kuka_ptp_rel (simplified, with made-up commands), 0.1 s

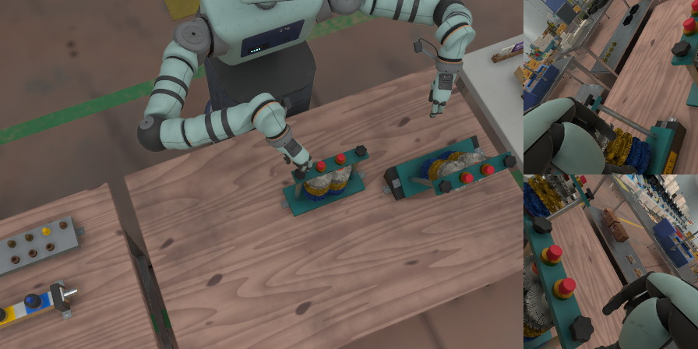R joints 97 60 -51 111 107 -98 76, 539 -89 252, 0 1 -100, 89 46 1, 22, tips 5 14 104, 16 61 106, 5 37 55. L joints 63 75 -7 108 122 -115 55, 523 300 272, 0 0 -100, -91 43 0, 21, tips 13 -16 104, 13 -63 105, 6 -36 62. Torso joints 152. Base. Camera 1036 -366 1525, -37 13 -92, 37 93 -1

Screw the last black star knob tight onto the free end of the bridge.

R: PTP_REL {A1 -0.63, A2 2.98, A3 2.39, A4 2.03, A5 3.12, A6 -1.44, A7 0.04}
R: GRIP(40.5)
R: SET_thumb({thumb_x 1.8, thumb_y -2.7, thumb_z -0.7})
R: SET_index({index_x -0.2, index_y 2.7, index_z -0.9})
R: SET_middle({middle_x 0.0, middle_y -0.4, middle_z 1.8})
L: PTP_REL {A1 -0.34, A2 -0.23, A3 0.04, A4 -0.01, A5 -0.30, A6 0.11, A7 -0.17}
L: GRIP(21.8)
SET_torso({t1 1.3})
